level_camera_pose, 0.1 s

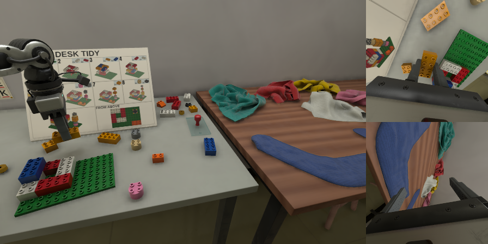R 441 202 285, 0 42 91, -44 -81 38, 110. L -334 262 395, 0 100 1, 54 1 -84, 30. Base. Head 0 30. Camera 336, 0 50 87, 100 0 0
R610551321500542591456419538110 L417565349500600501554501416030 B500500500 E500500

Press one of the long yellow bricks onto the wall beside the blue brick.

L419564335500600500541500409020 E499500
